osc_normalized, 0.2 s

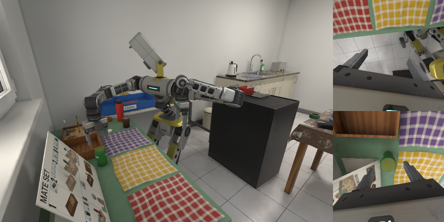R 542 -7 147, 0 0 -100, -100 9 0, 80. L 250 320 242, 0 1 -100, -64 -77 -1, 110. Base. Camera 902 746 592, -73 -58 -35, -62 78 -1

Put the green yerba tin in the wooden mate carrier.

[0.010, 0.038, -0.139, -0.003, -0.003, 0.010, -0.46, 0.000, 0.000, 0.000, 0.000, 0.000, 0.000, -1.00, 0.000, 0.000, 0.000]
